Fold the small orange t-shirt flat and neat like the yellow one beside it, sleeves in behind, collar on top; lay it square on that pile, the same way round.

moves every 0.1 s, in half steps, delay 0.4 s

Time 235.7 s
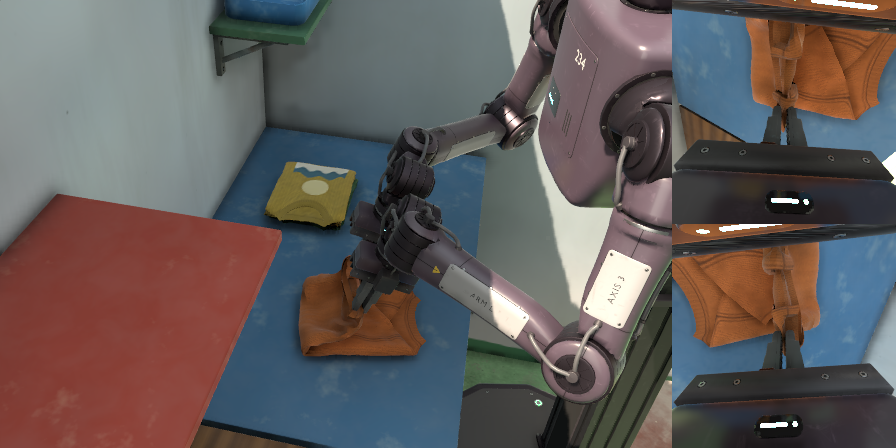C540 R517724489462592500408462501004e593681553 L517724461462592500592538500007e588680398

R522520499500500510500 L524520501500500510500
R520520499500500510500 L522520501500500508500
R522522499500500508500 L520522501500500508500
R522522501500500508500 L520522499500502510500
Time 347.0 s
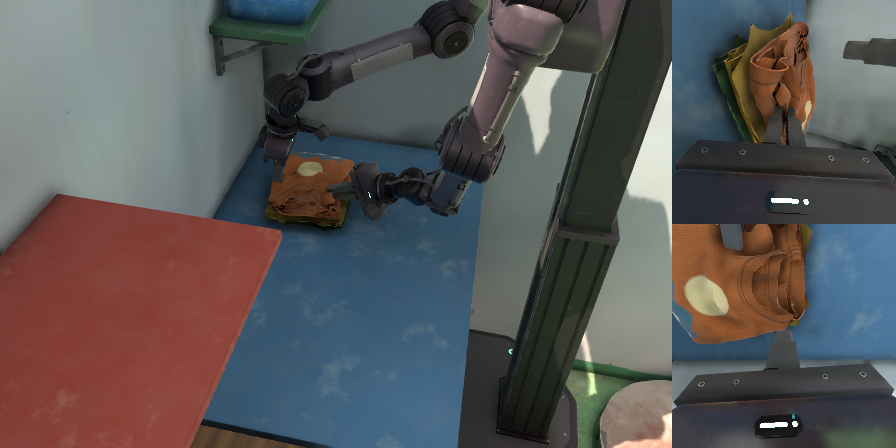C540 R474722555490599507482505402000e561645581 L503735563418539542465408519005e560653484

hold
L504498498
L506498498
L508500498
L510500500
L512500500
L512500498
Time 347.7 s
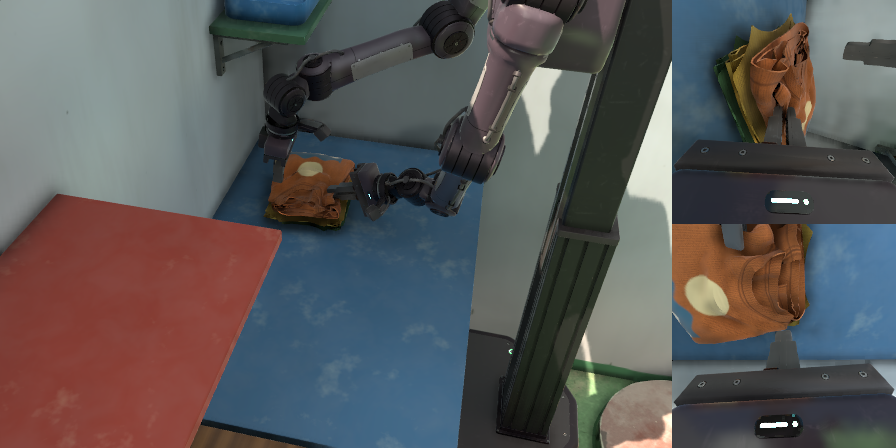C540 R474722555490599507482505402000e561645581 L503735563418539542465408519005e560653483

L512498496
L512498496
L512498496
L512498496
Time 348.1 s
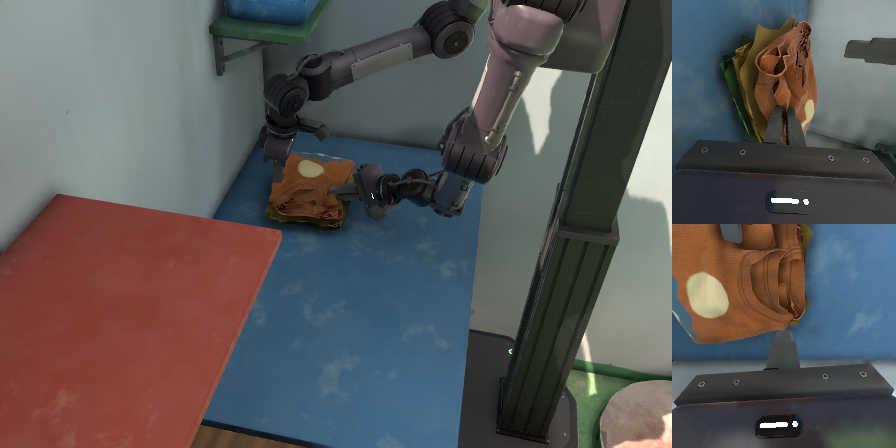C540 R474722555490599507482505402000e561645581 L505735563418539542465408519005e561653483

L512496492500504500500e489498486
L510492490502506500500e483498475
L506490488502506500500e483500469
L504488490502508500500
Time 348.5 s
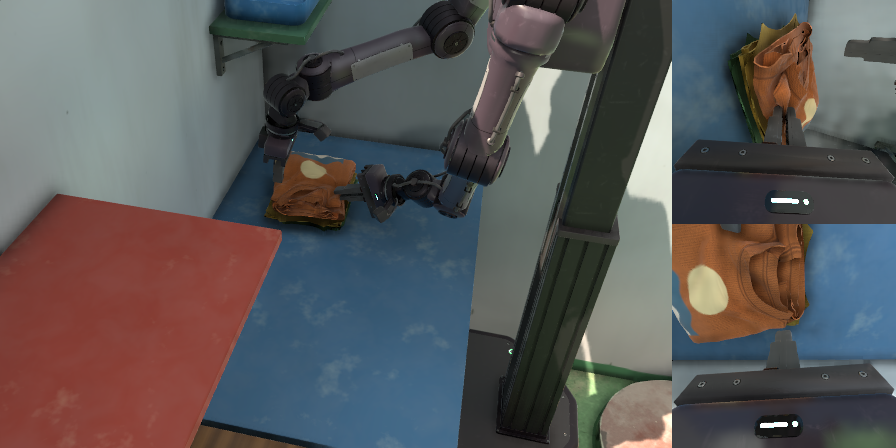C540 R474722555490599507482505402000e561645581 L507735562418539542465408519005e562653482

L504490490
L504494490500504500500
L502496490500506500500
L500496490500506502500
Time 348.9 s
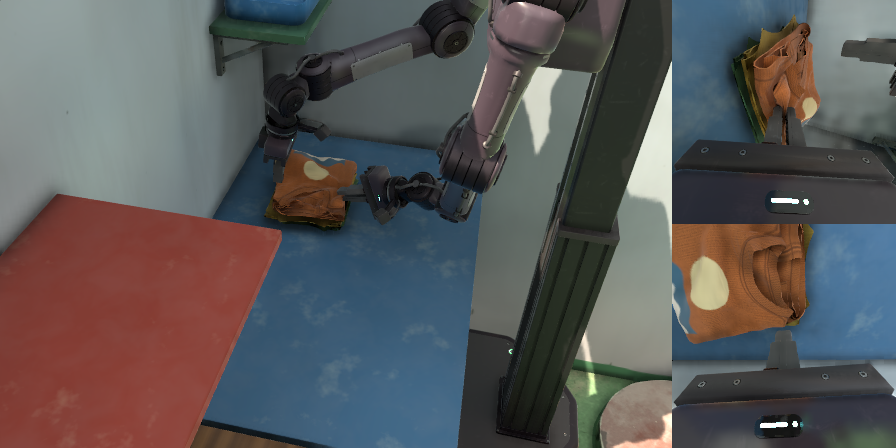C540 R474722555490599507482505402000e561644581 L508734560420539546466408519005e560653477

L500496490500504502500
L502496492
L502498492500502500500
L502498496
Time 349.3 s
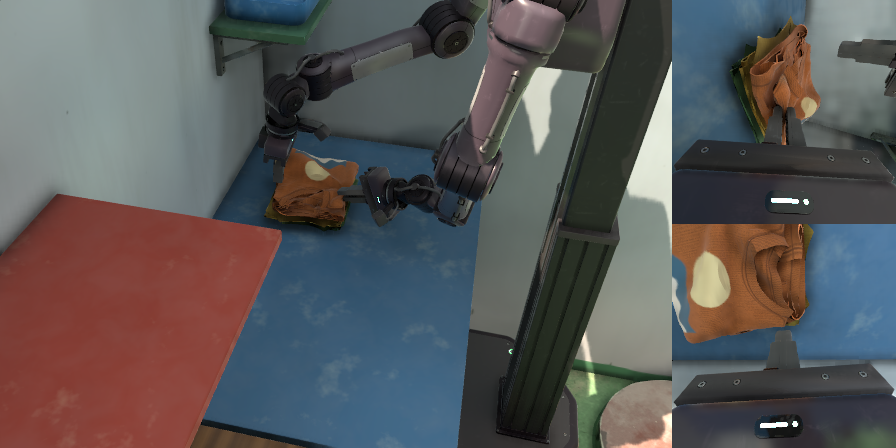C540 R474722555490599507482505402000e561644581 L508733557423539550467408521005e557653471

hold
hold
hold
hold
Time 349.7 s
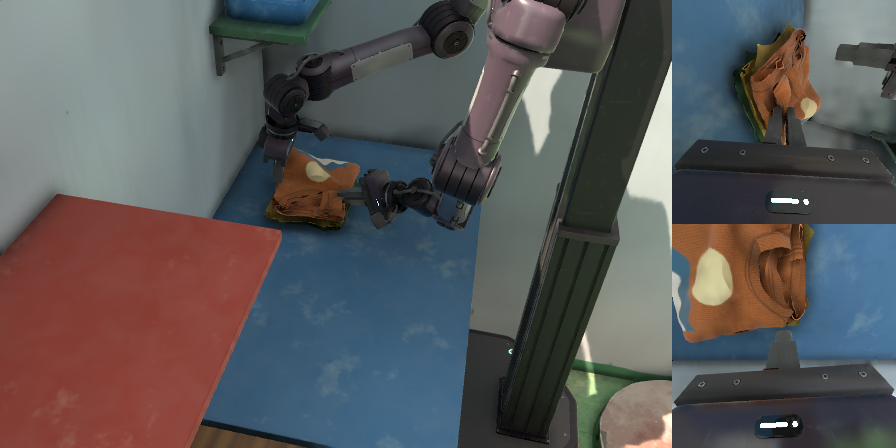C540 R474722555490599507482505402000e561644581 L508732556423539551467408521005e556653469

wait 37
R502496500 L502496500
Re500514498 Le487510486
Re502526498 Le481520481
Re504534498 Le483526477
Re502534498 Le485526477
Re502536498 Le485528477
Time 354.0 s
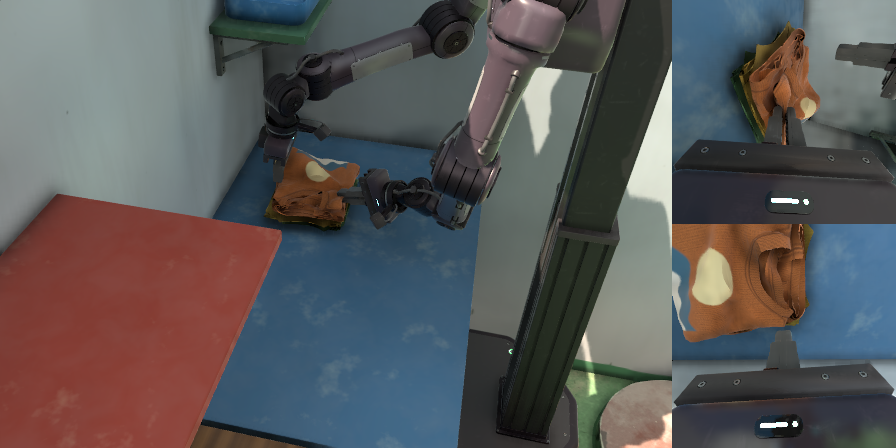C540 R474721555490599507482505402000e561644581 L508732556423539551467408521005e556653468

R502498500e500534496 L502498500e487526478
Re500530496 Le489524482
R502498500e498522496 L502500500e492518488
R502500500e498512496 Le494512494
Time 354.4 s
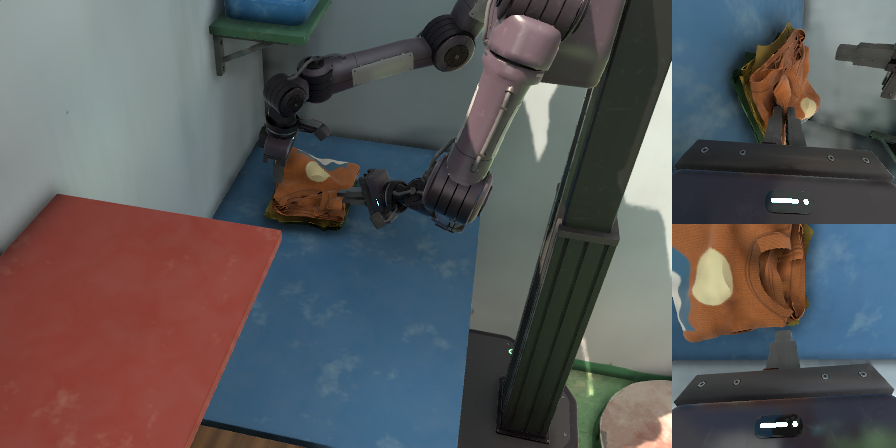C540 R474721555490599507482505402000e562652581 L508732556423539551467408521005e552658464

hold
hold
hold
hold
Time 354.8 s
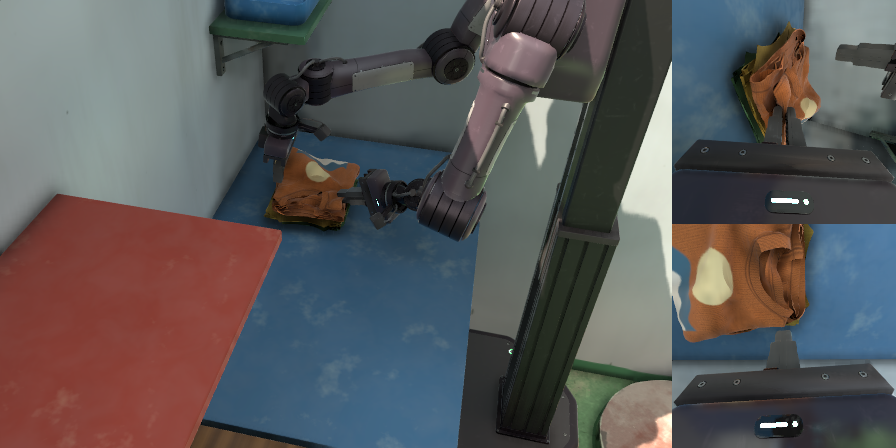C540 R474721555490599507482505402000e563659581 L508732556423539551467408521005e550663460

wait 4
Re488494504
hold
Re480490509
Re476486511
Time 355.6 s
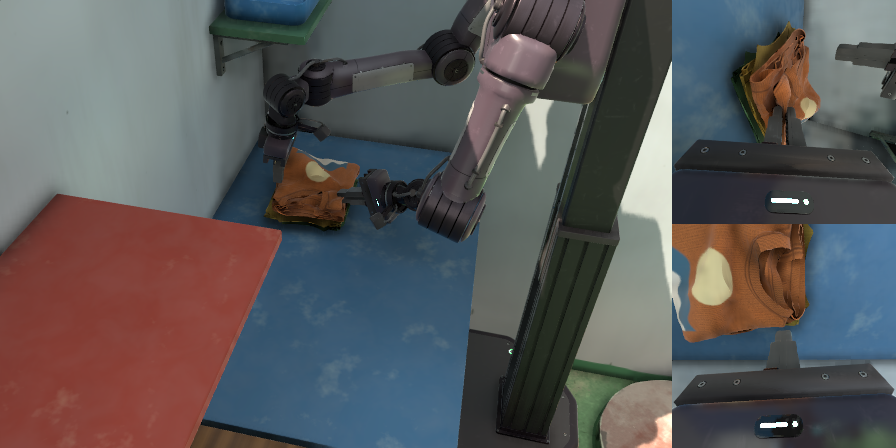C540 R474722555490599507482505402000e563660581 L508732556423539551467408521005e550664460

R502498502500500500540e476486511
R502498500500502500540e484490505
R504498500500504498540e492494500
R504498500500506498540
